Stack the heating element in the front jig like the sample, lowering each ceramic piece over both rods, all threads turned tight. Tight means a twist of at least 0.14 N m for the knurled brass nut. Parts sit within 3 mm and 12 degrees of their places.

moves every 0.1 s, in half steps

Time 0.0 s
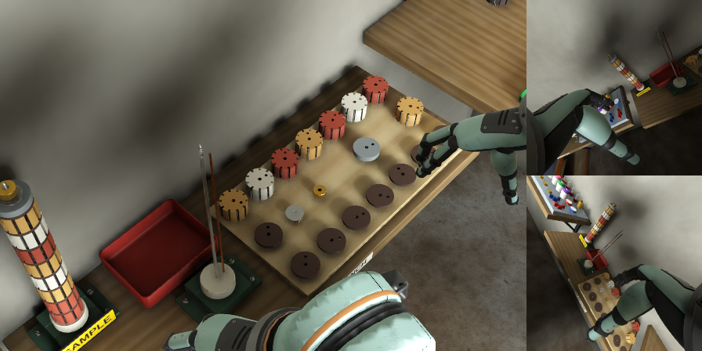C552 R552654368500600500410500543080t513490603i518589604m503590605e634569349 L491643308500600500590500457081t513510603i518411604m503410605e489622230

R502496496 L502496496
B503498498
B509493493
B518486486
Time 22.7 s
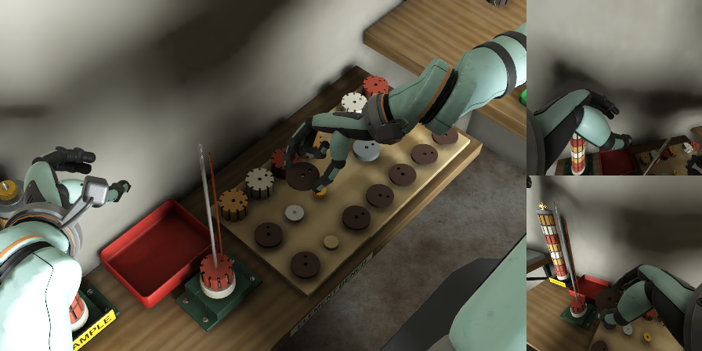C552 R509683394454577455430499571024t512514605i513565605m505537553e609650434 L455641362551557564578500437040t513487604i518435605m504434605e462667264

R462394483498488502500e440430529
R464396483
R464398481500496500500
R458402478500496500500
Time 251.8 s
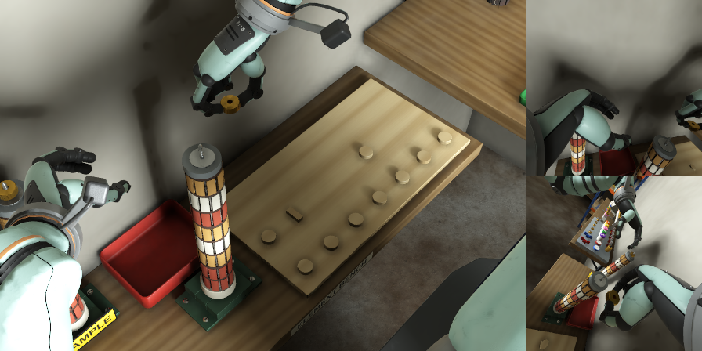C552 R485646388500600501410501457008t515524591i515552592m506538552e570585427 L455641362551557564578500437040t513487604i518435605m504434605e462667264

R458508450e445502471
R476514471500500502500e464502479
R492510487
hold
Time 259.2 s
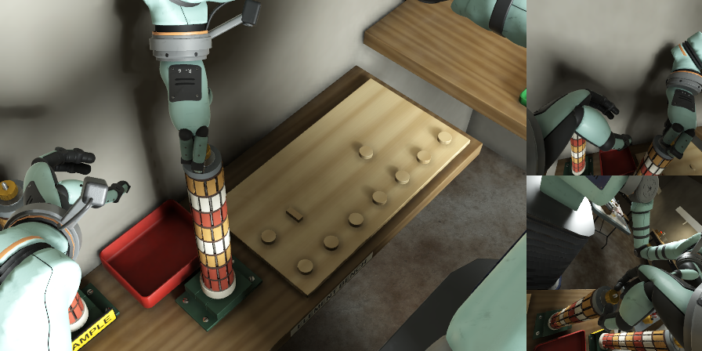C552 R478655380500600500502500400015t514520590i515559591m506536562e545617417 L455641361551557564578500437040t513487604i518435605m504434605e462667264

hold
hold
hold
hold
R502498498
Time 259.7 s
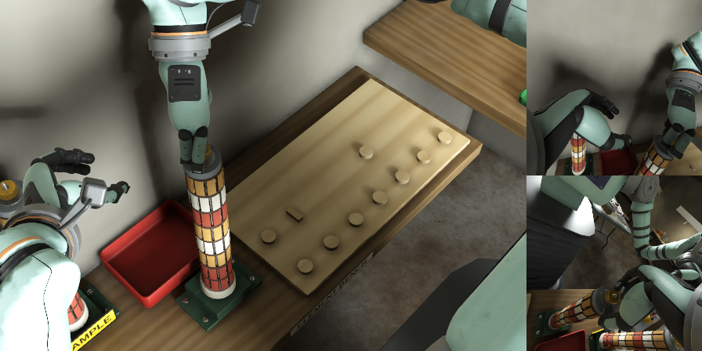C552 R478655380500600500502500400015t514520590i515559591m506536562e545616417 L455641361551557564578500437040t513487604i518435605m504434605e462667264

R501498496
hold
hold
hold
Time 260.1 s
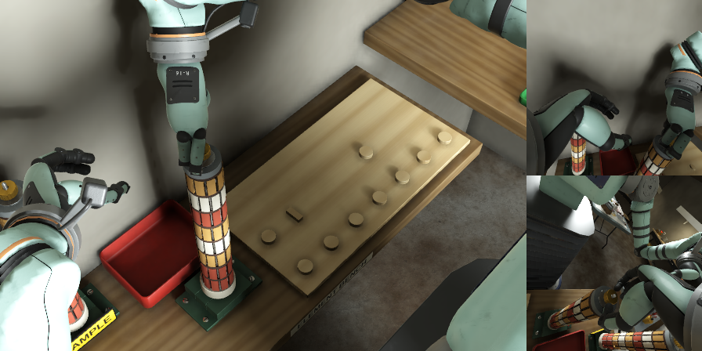C552 R477655379500600500502500400015t514520590i515559591m506536562e545617417 L455641361551557564578500437040t513487604i518435605m504434605e462667264

hold
Rt500505500i500495500
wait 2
Rt500501500i500495500
Rt500497500
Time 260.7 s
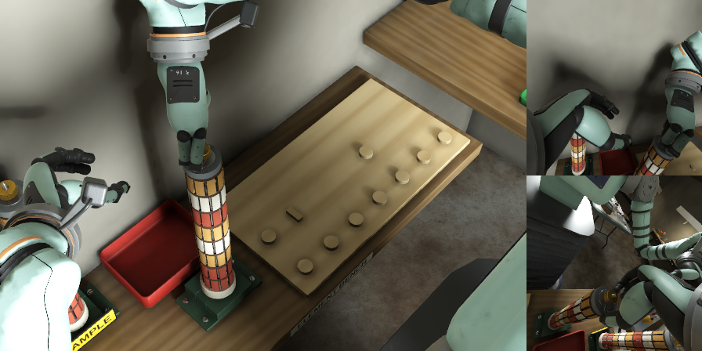C552 R477655379500600500502500400009t514524590i515554592m506536562e545617417 L455641361551557564578500437040t513487604i518435605m504434605e462667264

Rt500499499i500498499
Rt500506498i501495497m500500498
Rt501511496i502491495m500500497
R504496502500522500500t501511496i502490495
R504496502500560500500t501512495i502488494m500500497
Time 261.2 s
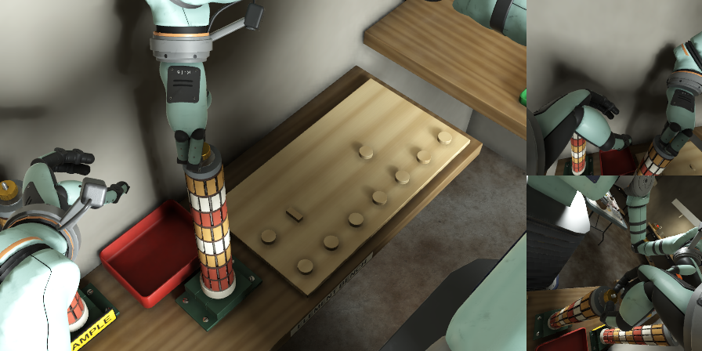C552 R477655379500600500488500401008t514524590i515553591m506536559e546617418 L455641361551557564578500437040t513487604i518435605m504434605e462667264

R504496502500586500500m500500497
R504496502500594502500
R504498501500594502500m500500497
R504498501500594502500
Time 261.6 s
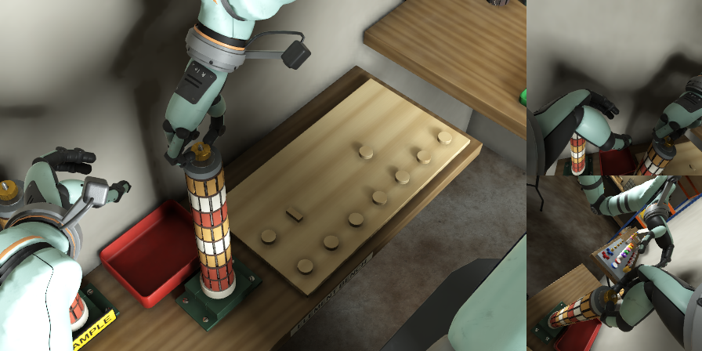C552 R477655380500600501427501432008t514524590i515553591m506536556e558611428 L455641361551557564578500437040t513487604i518435605m504434605e462667264

R504498501500594502500e523440507
R504498499498594500500m500501498
R504498499498594500500
R504498501500594500500
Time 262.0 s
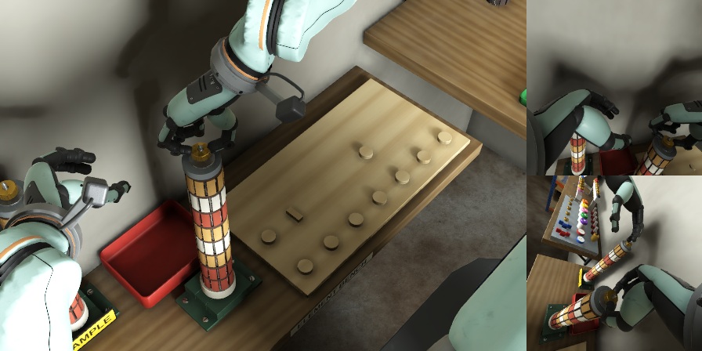C552 R478655380501600500400501497008t514524590i515553591m506537554e560597426 L455641361551557564578500437040t513487604i518435605m504434605e462667264

R502498498502594500500
R502496496502596500500
R504496499502596500500
R504498499502594500500
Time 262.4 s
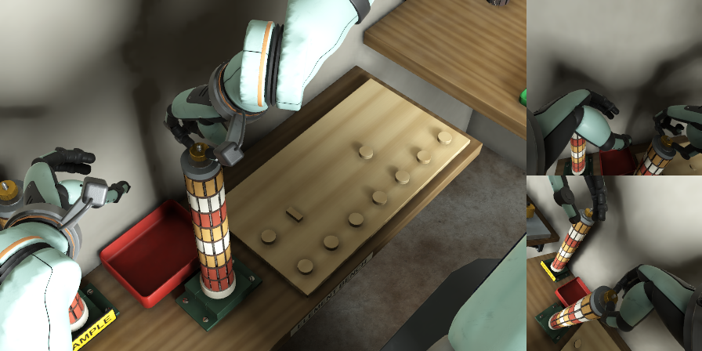C552 R478655380500600499423501564008t513524590i515553591m506537553e550585414 L455641361551557564578500437040t513487604i518435605m504434605e462667264

R504496499502572500500
R502496498502536500500
R502496500
hold
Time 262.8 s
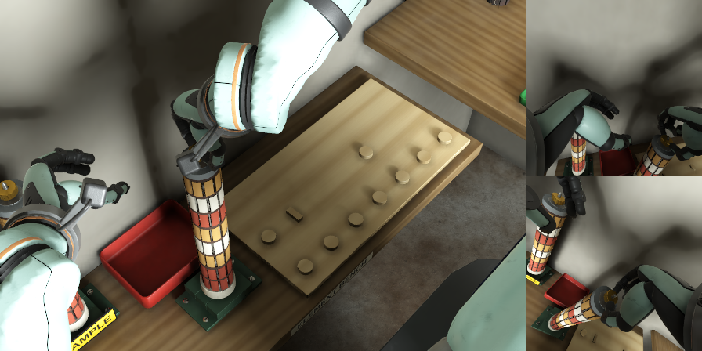C552 R478655380500600500441500581008t513524590i515553591m506537553e545581405 L455641361551557564578500437040t513487604i518435605m504434605e462667264

hold
R504498499500496500500t502510496i502490495
R502498498500488500500t501504498i501495498
R502498500500456500500t500499500i500501500
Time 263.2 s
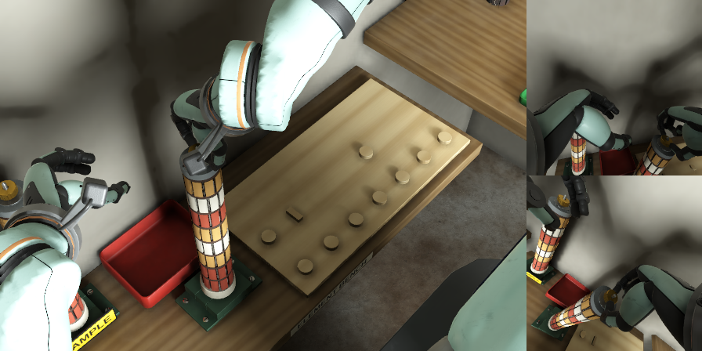C552 R478655380500600500434500575008t514524590i515553591m506537553e546581406 L455641361551557564578500437040t513487604i518435605m504434605e462667264

R502498502500424500500
R502498502500410500500t499498500i500502500
R502498502500406500500t499497500i500502500
R502498500500406500500t499496501i500503500
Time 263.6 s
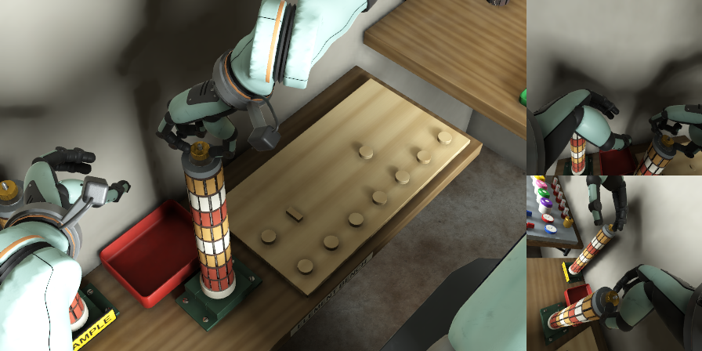C552 R478655380501600501401501516012t514521590i515555592m506537553e555592421 L455641362551557564578500437040t513487604i518435605m504434605e462667264

R500498500498408500500t499496500
R500496500498408500500t500499500i500503500m500500502
R500496500498406502500m500500505
R500498500498406502500
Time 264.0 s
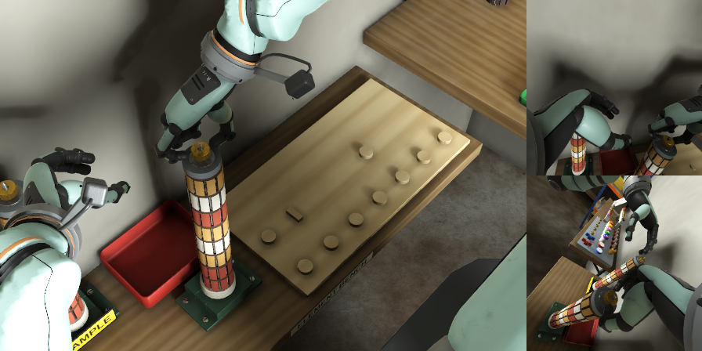C552 R477655380501600501414501448016t513519591i515559592m506537556e560604428 L455641361551557564578500437040t513487604i518435605m504434605e462667264

R502498498500408502500t501501500m500500505
R502498498500408500500m499499504
R502498496500406500500m499499504
R503496494500406500500
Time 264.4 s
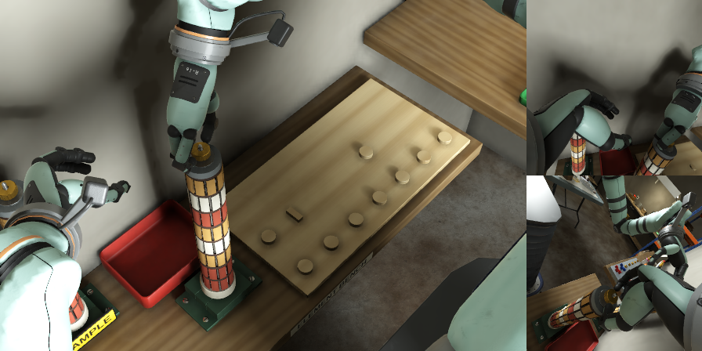C552 R477655380500600500469500405015t514520591i515559592m505536562e553616424 L455641361551557564578500437040t513487604i518435605m504434605e462667264

R502496496500414500500m500500501
R504498499500446500500
R504498499
R506496501502498500500
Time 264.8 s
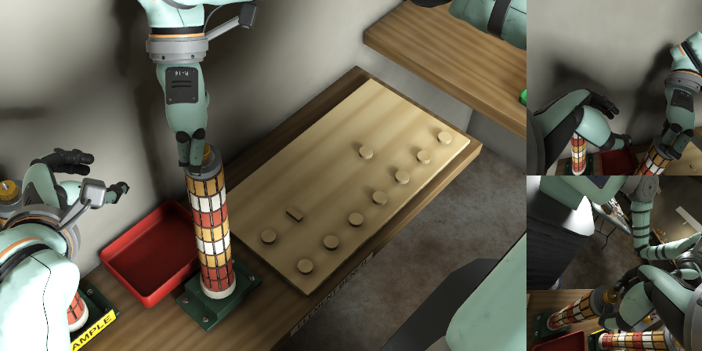C552 R477655379500600500502500400015t514520591i515559592m505536562e545617416 L455641361551557564578500437040t513487604i518435605m504434605e462667264

hold
Rt500503500i500497500
Rt500505500i500495500
Ri500495500
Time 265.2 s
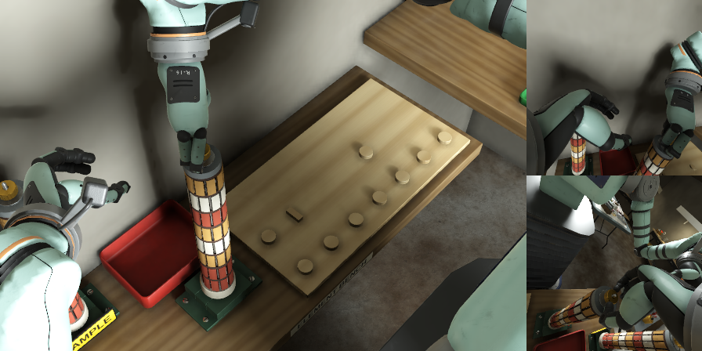C552 R477655379500600500502500400011t514522591i515557592m505536562e545617416 L455641361551557564578500437040t513487604i518435605m504434605e462667264

Ri500495500
Rt500497500i501495500
Rt500500499i500497499
Rt500506497i501494496m500500498
Rt501512495i502491494m500500497
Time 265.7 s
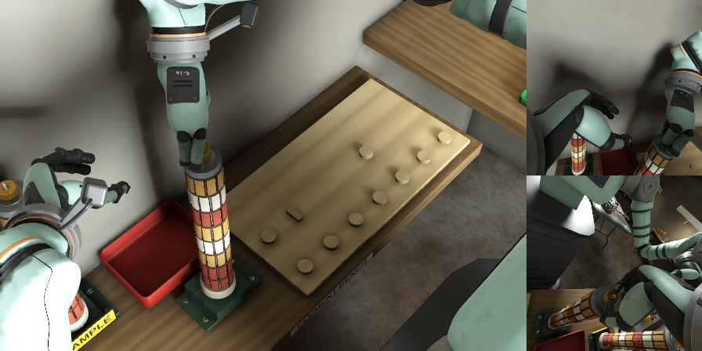C552 R477655379500600500502500400008t514524590i515553591m505536561e545617417 L455641361551557564578500437040t513487604i518435605m504434605e462667264

R502498500500506500500i502490494
R502496500500540500500t501512495i502488494m500500497
R504496502500576500500
R506496503500590502500t502512495m500500497
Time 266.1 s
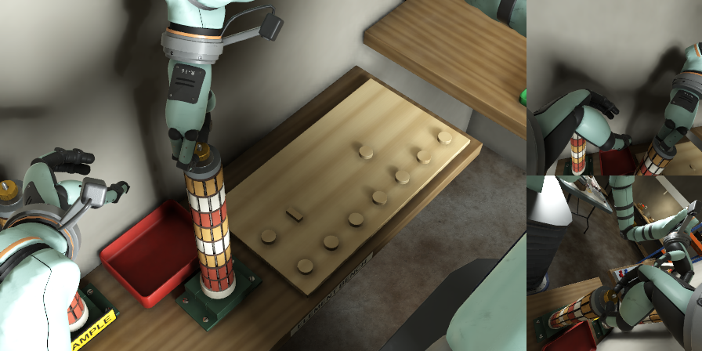C552 R477655380501600501463501407008t514524590i515553591m505536558e550617422 L455641361551557564578500437040t513487604i518435605m504434605e462667264

R506498503500594502500
R504498501500594502500
R502498500500594502500m500500498
R504498501498594500500e512438500
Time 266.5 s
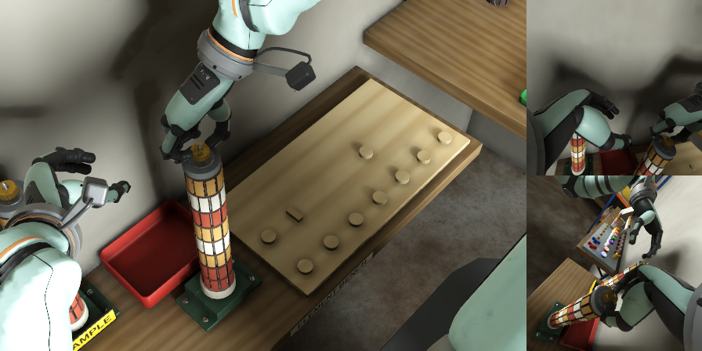C552 R477655380500600501415501447008t514524590i515553592m505536556e560607428 L455641361551557564578500437040t513487604i518435605m504434605e462667264

R504498499498594500500
R504498499500594500500m500501498
R504498501502594500500
R502498498502594500500
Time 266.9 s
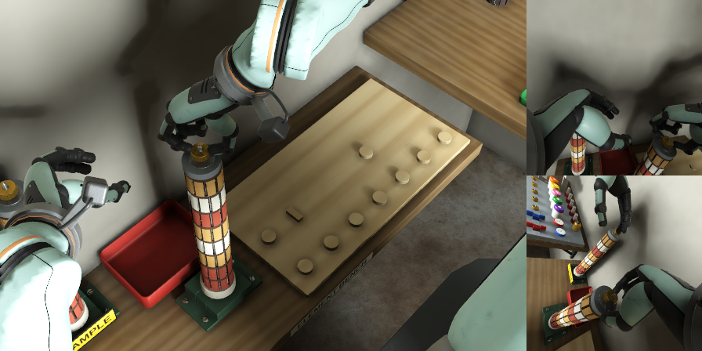C552 R478655380501600500401501515008t514524590i515553592m505537553e557593423 L455641362551557564578500437040t513487604i518435605m504434605e462667264

R502498498502594500500
R504498499502594500500
R504496499502590500500
R502496500502556500500
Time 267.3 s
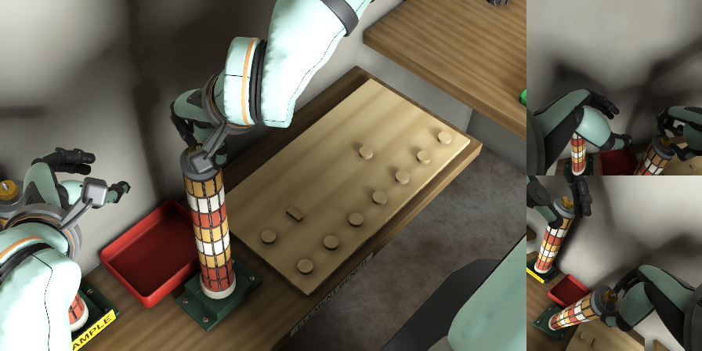C552 R478655380500600500438500578008t514524590i515553592m505537553e547582408 L455641361551557564578500437040t513487604i518435605m504434605e462667264

hold
R504496501500504500500
hold
hold
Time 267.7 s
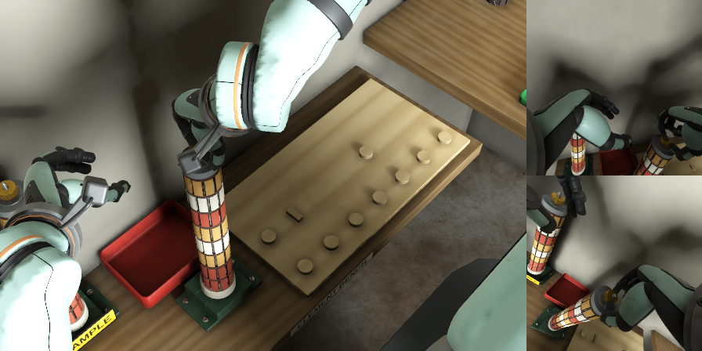C552 R478655380500600500441500581008t514524590i515553592m505537553e545581405 L455641362551557564578500437040t513487604i518435605m504434605e462667264

hold
hold
hold
R502496500
hold
